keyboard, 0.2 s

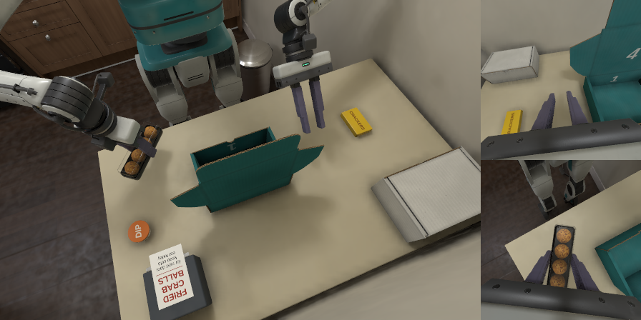R -296 572 319, 5 99 16, 96 0 -29, 50. L 158 545 361, 25 71 -66, -94 0 -35, 30. Camera 1471, -5 90 44, 100 5 0

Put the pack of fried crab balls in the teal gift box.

R> d48 r9 w7 e11 x3
